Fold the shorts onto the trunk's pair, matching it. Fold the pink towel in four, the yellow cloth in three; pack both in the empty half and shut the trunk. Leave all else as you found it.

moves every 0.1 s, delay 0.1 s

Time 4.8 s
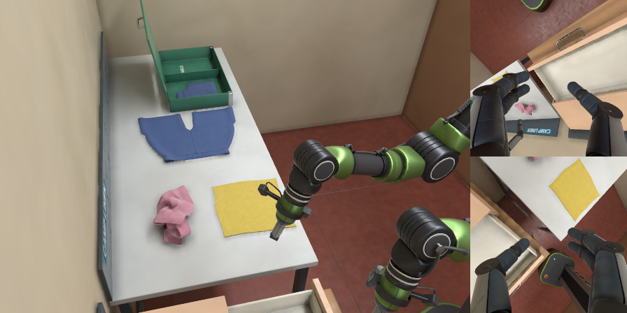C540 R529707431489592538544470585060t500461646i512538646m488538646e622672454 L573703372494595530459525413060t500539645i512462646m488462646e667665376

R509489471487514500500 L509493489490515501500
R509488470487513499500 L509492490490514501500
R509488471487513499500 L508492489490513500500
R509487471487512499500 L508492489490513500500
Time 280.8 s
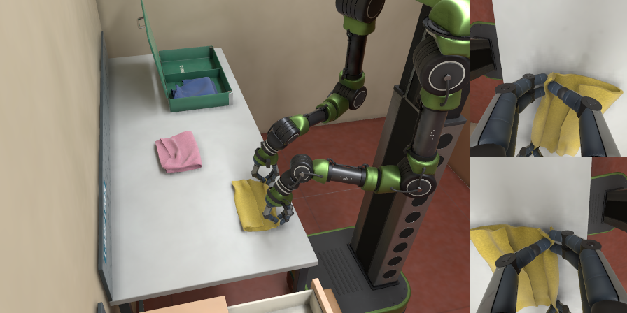C540 R530781548503600501599497516000t500494641i512508644m488508644e612721605 L538781498504600501403504474000t500507642i512490644m488491644e638721489

R492489499501500495500 L492489499501499495500
R490490499502500494500 L491490499501499494500
R488490498502500494500 L489490499501500494500
R486491499502500494500 L488491499502500493500
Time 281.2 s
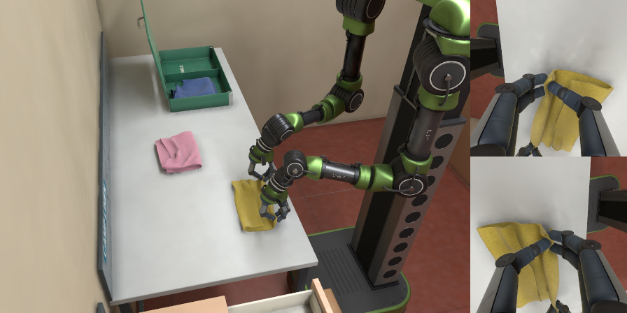C540 R527777547510599502598490516000t500494641i512508644m488508644e608721602 L535777497510599502404510473000t500507642i512490644m488491644e633721490

R486492499502500493500i500480490 L487492498502500493500
R486494499502500493500 L487494498502500493500
R486496498502500493500 L488497498501500493500
R486499498501500494500 L488499499501500494500
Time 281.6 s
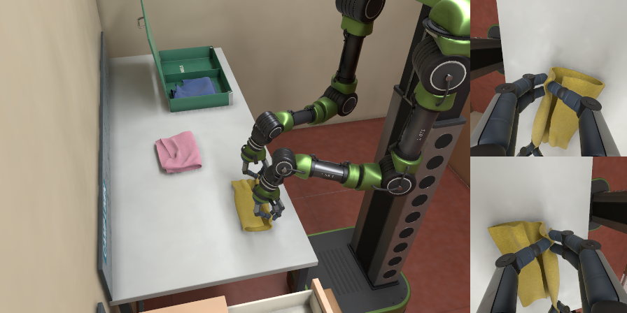C540 R522774547518598505597482516000t500494641i512508644m488508644e601722597 L531774497518598504405519474000t500507642i512490645m488491644e624721491

R486501499501500494500 L488500499501500494500
R487502499501500494500 L489502499502500494500
R488503499502500494500 L490502498502500494500
R490503499502500495500 L491503498502500495500
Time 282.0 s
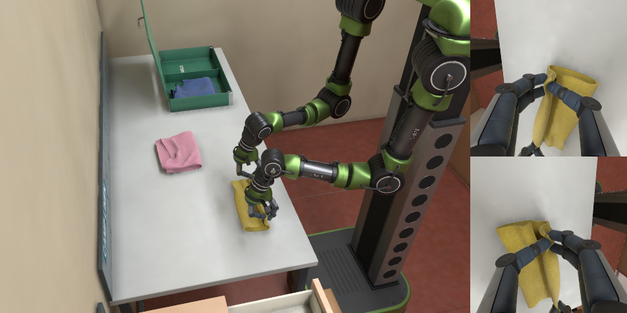C540 R517775546525597506595474516000t500494641i512508644m488508644e594721592 L526775496526596506407526474000t500506642i512490645m488491644e616721491

R492503499502500495500m500480490 L493503499501500495500
R495504500501500496500 L496505499501500495500
R497505500501500496500 L497505500501500496500
R498506500501500496500 L498506500501500496500
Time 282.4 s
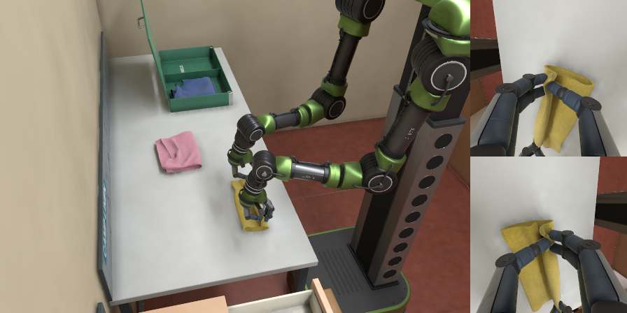C540 R514776546531595508594468515000t500494641i512508644m488508644e588720589 L524776496532595507409532475000t500506642i512490645m488491644e609720491

R498506500501500496500 L499507500501500496500
R499507500501500496500 L499507500
R500507500 L500507500501500497500
R500505500500500498500 L500504500
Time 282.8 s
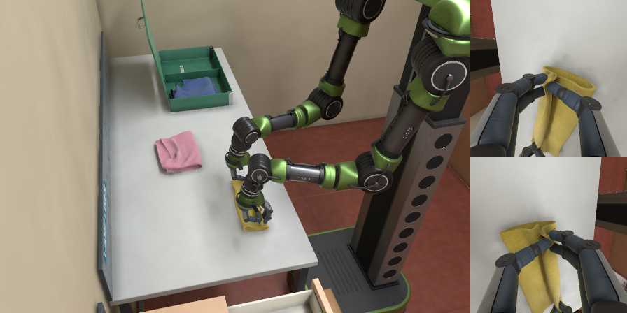C540 R514778546535593509592464515000t500494641i512508645m488508644e585719588 L523779496536593508410537475000t500506642i512490645m488491644e606719491

hold
hold
hold
R500498500499500505500m500481490 L500499499498500505500t500478486
R498497500498500510500t500514493i500487494m500487494 L499498499497500510500t500485492i500514494m500514494
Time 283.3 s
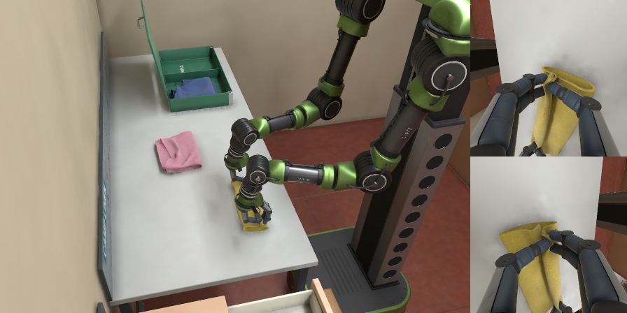C540 R514779546537593509592462515000t500494641i512508645m488508644e584719587 L523779496537592509411538475000t500506642i512490645m488491644e605718491

R497496500497500514500t500499500i500500499m500500499 L498497499496500514500t500501500i500501499m500501499
R497496500496500516500t500489504i500508502m500508502 L498497499496500515500t500511504i500493502m500493502
R497497500496500516500t500483505i500513502m500513502 L497497499496500516500t500516504i500489502m500488502
R497497500496500516500i500510502 L497497499496500516500m500490502
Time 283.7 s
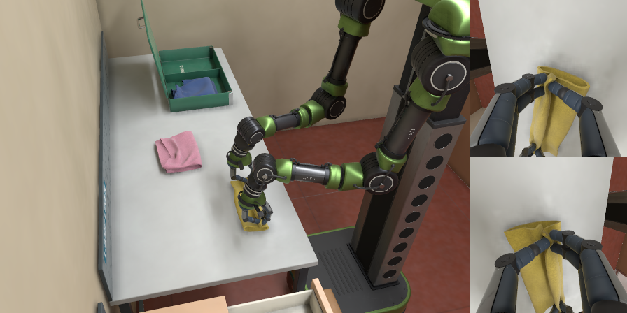C540 R512779546524597506596475515001t500492642i512511645m488510645e590720590 L522779495524597505407525474003t500509643i512489645m488489645e611720491

R496497499496500515500t500489502i500509501m500510501 L497497499496500516500t500510501i500491501m500491501
R496497499496500515500t500496500i500504500m500504500 L497497499496500515500t500504500i500496500m500496500
R496497500496500515500t500496500i500505500m500504500 L497497499497500515500t500504500i500495500m500495500
R497497500496500516500m500503500 L497497499497500515500
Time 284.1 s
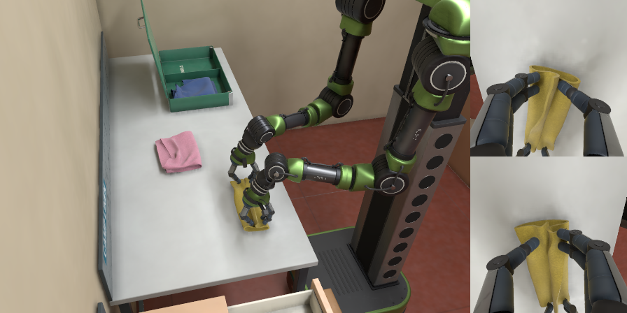C540 R510778546506600502598494516029t500476646i512522647m488522647e597721594 L520778495506600501404507473029t500524646i512478647m488478647e620721491

R496497500496500516500t500496500i500504500m500505500 L497497499496500516500t500504500i500496500m500496500
R497498500496500515500i500503500 L498497500496500515500i500497500m500497500
R498498500497500511500m500502500 L499498500497500511500
hold
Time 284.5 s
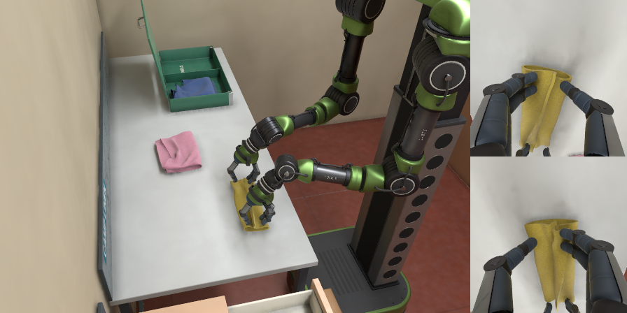C540 R508777545490599498598510516035t500473646i512525647m488526647e603722598 L519777494491600498404491473035t500527646i512475647m488475647e628722490

hold
hold
hold
hold
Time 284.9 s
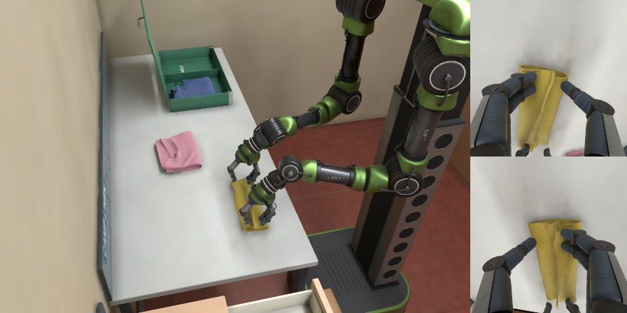C540 R508777545483598496597517516038t500472646i512527647m488527647e605721600 L518777494484599496405483474038t500528646i512473647m488473647e630722490

R501496500 L498499499
R501493501 L495498499
R502490501 L492497498
R503490501 L492497498
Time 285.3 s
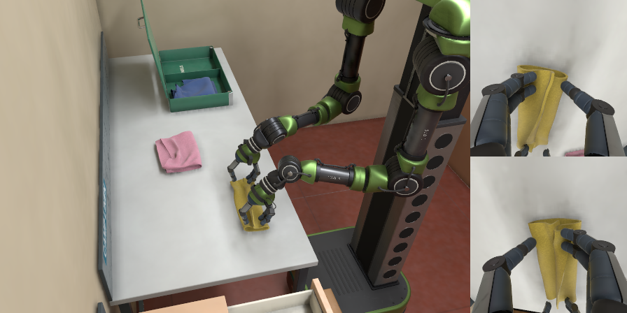C540 R508776545483598496597517516038t500472646i512527647m488527647e605721600 L518777494484599496405483474038t500528646i512473647m488473647e629722490

R504491501 L492498498
R504494501 L492498498
R506496502 L492499498
R507498502 L492499498
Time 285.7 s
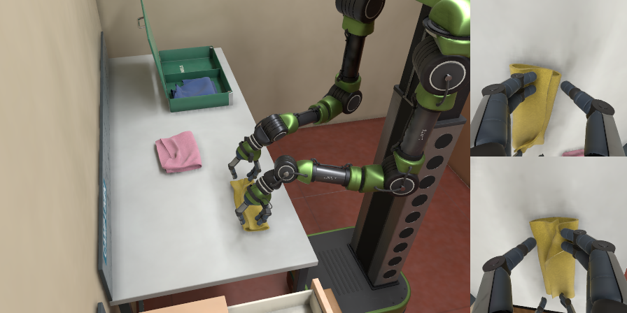C540 R508773546483598496597517516038t500472646i512527647m488527647e606721600 L515776494484599496405483474038t500528646i512473647m488473647e626722491

R509499502 L492500498
R509499502 L492500498
R508500502 L492500498
R506502502 L493501498
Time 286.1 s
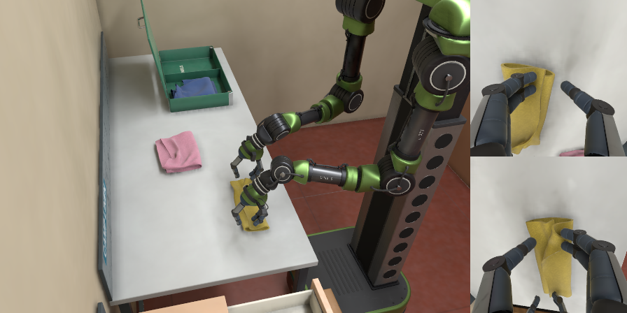C540 R511773546483598496597517516038t500472646i512527647m488527647e608721602 L511776493484599496405483474038t500528646i512473647m488473647e623721491

R505506501 L494501498
R504508501 L494501498
hold
R502503500
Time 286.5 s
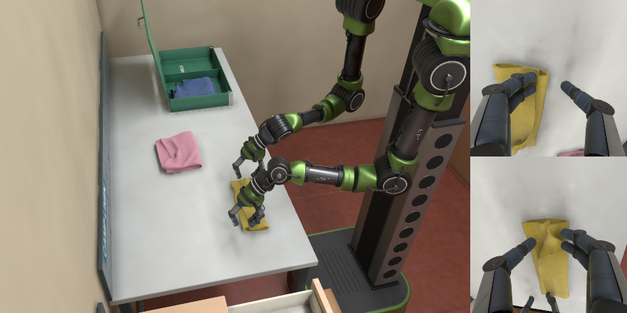C540 R513774547483598496597517516038t500472646i512527647m488527647e609721603 L509777492484599496405483474038t500528646i512473647m488473647e621721491

hold
R501500500
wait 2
R504498497
R507496493
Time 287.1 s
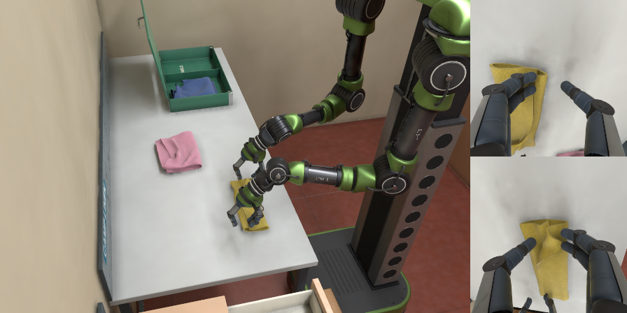C540 R513775547483598496597517516038t500472646i512527647m488527647e609721603 L508777492484599496405483474038t500528646i512473647m488473647e620721491

R509496490
R509496488
R508498486
R506499484
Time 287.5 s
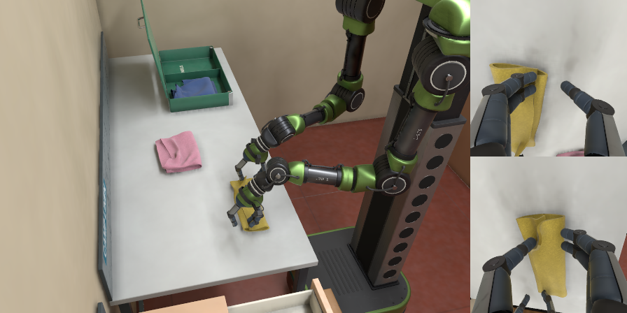C540 R515774544483598496597517516038t500472646i512527647m488527647e609721603 L508777492484599496405483474038t500528646i512473647m488473647e620721491

R505501482
R503502481
R501503483
R500504486
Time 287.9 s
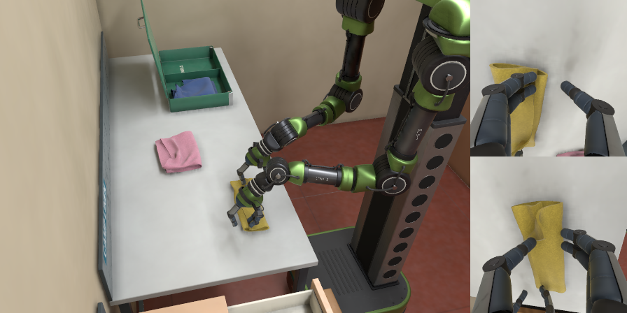C540 R517774538483598496597518516038t500472646i512527647m488527647e607721602 L508777492484599496405483474038t500528646i512473647m488473647e620721491

R498506490
R495507493
R493507495
R491505497
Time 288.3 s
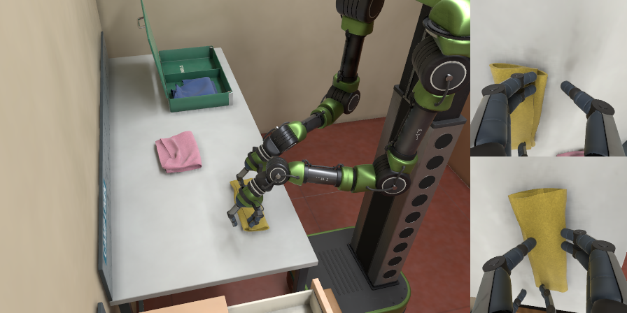C540 R516776534483598496597517516038t500472646i512527647m488527647e604722599 L508777492484599496405483474038t500528646i512473647m488473647e620721491

R489503500
R487501503
R485500508
R484499510
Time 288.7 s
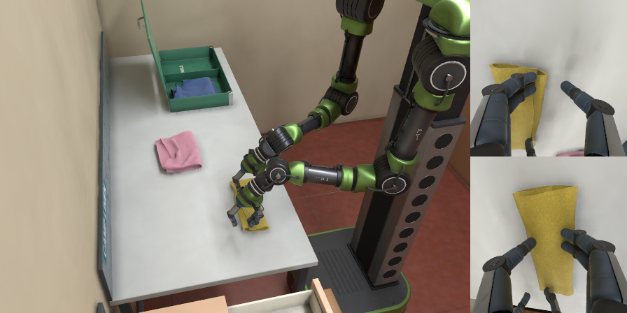C540 R512778534483598496597517516038t500472646i512527647m488527647e602722597 L508777492484599496405483474038t500528646i512473647m488473647e620721491

R483499511
R483499511
R483499511
R483499510
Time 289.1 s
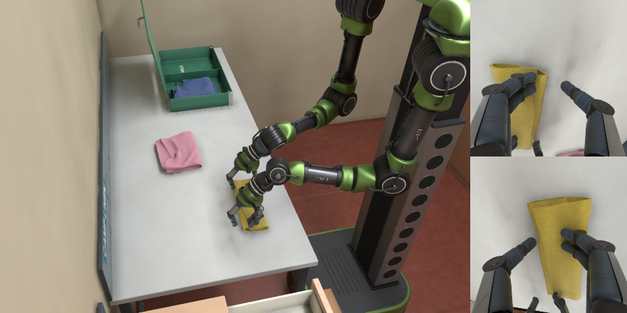C540 R506778537483599496597517516038t500472646i512527647m488527647e600722596 L508777492484599496405483474038t500528646i512473647m488473647e620721491

R483499511
R484499510
R485498509
R486497507
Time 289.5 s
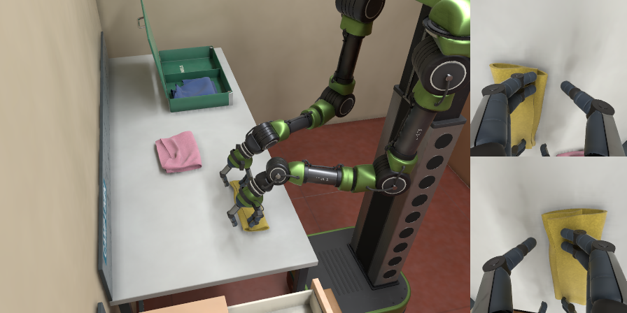C540 R500778541483599496597517516038t500472646i512527647m488527647e598721594 L508777492484599496405483474038t500528646i512473647m488473647e620721491

R488495505
R491493504
R493489502 L501494501
R495486502 L501488501
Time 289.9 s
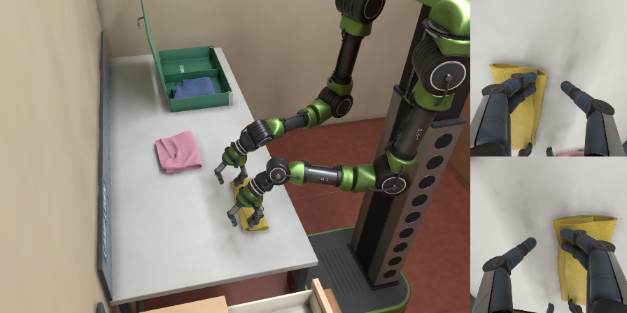C540 R496777543483598496597517516038t500472646i512527647m488527647e596721593 L508777492484599496405483474038t500528646i512473647m488473647e620721491

R497484500 L501483501
R500483500 L501481500
R503482498 L501480500
R505481497 L500479500
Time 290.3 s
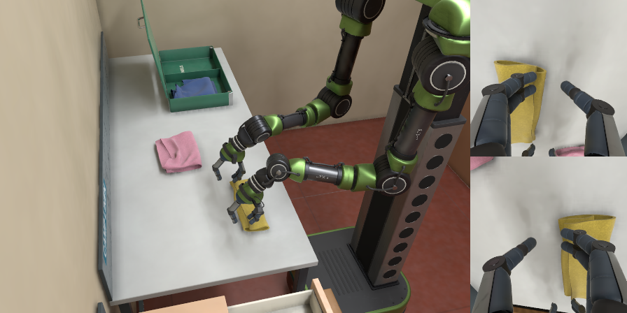C540 R494772543483598496597517516038t500472646i512527647m488527647e595721593 L508773492484599496405483474038t500528646i512473647m488473647e620721491

R507481496 L500480500
R507482496 L500482500
R506487497 L501488500
hold
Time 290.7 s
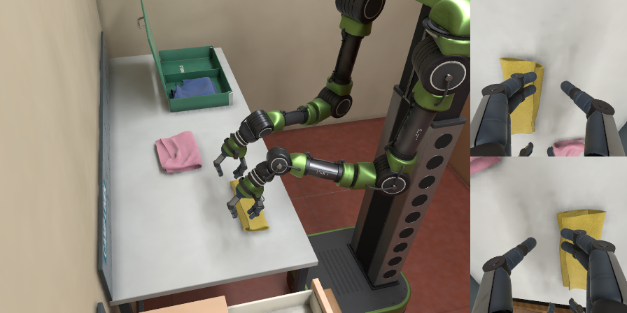C540 R496766542483598496597518516038t500472646i512527647m488527647e595721593 L508766492484599496405483474038t500528646i512473647m488473647e620721491

hold
hold
hold
B504499500
B514496499
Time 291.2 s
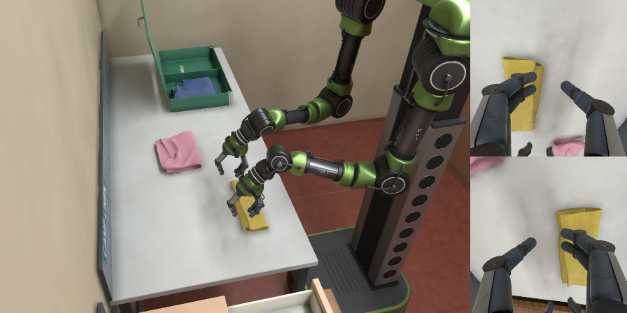C540 R496764541483598496597517516038t500472646i512527647m488527647e595721593 L508765492484599496405483474038t500528646i512473647m488473647e620721491

B528493499
B538491499
B540491499
B533493498
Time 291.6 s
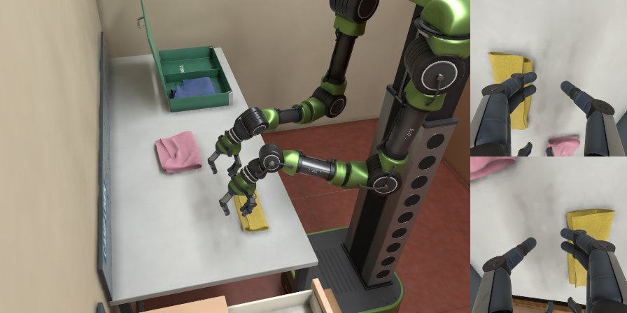C540 R488764542482598496597518516038t500472646i512527647m488527647e585721593 L499764492483598496405483474038t500528646i512473647m488473647e610721491

B519496499
hold
hold
hold
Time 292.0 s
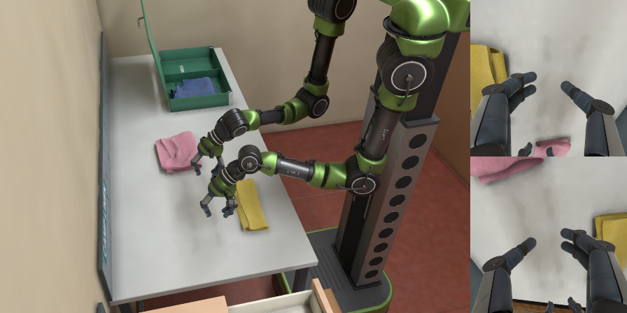C540 R476765542484599496597517515038t500472646i512527647m488527647e577721593 L487765492485599496405484474038t500528646i512473647m488473647e600721491

hold
hold
hold
hold
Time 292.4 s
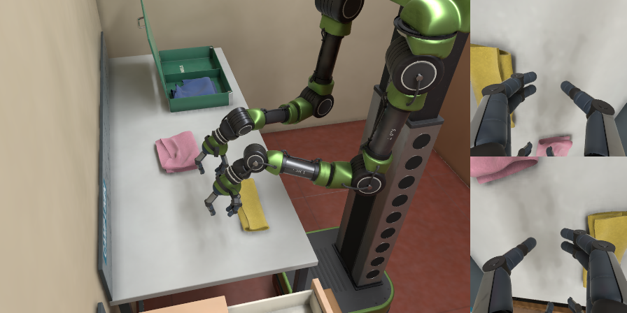C540 R479764542483598496597518515038t500472646i512527647m488527647e577721593 L490764492483599496405483474038t500528646i512473647m488473647e600721491

hold
hold
hold
hold
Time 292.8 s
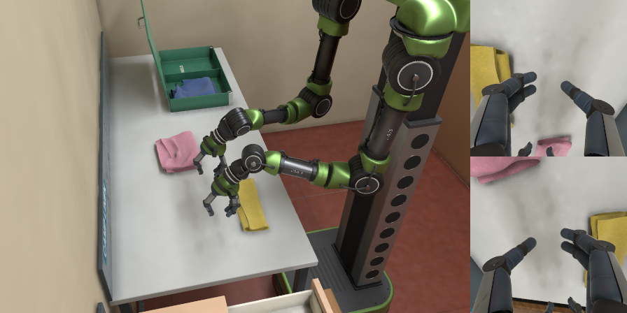C540 R477764542483598496597517515038t500472646i512527647m488527647e577721593 L489765492484599496405483474038t500528646i512473647m488473647e601721491

hold
R496499503500505500500m500501500 L503499498500496500500
R492497506500510500500t500499500i500501500 L508497496500492500500t500501500i500499500m500499500
R489495509500514499500 L511497495501489499500
